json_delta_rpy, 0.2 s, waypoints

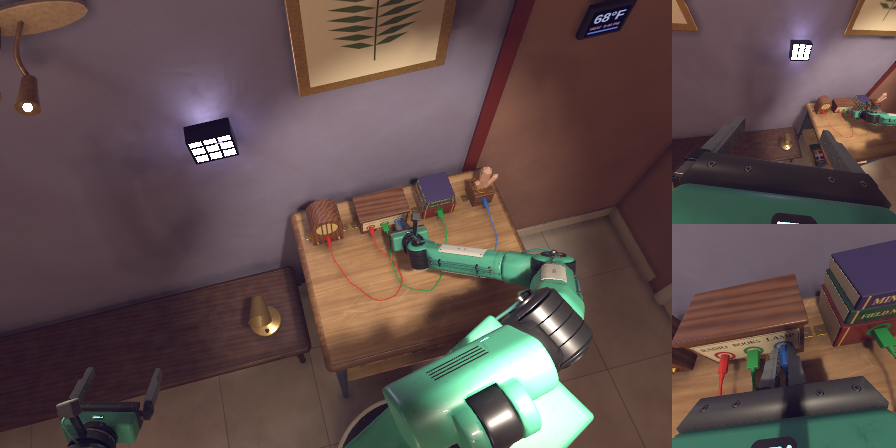R 583 -438 870, 71 -34 -61, -44 -90 -1, 11. L 499 367 1445, 68 -52 -52, -64 -76 -8, 110. Base. Camera 92 154 2381, 37 -26 -89, -64 -77 -5

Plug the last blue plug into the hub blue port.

{"right": {"position": {"x": 13.3, "y": -5.9, "z": 2.0}, "rotation": {"roll": -0.2, "pitch": -0.5, "yaw": 0.3}, "grip": 0.00}, "base": {"forward": -0.1, "left": 0.0, "turn_left": 0.0}}
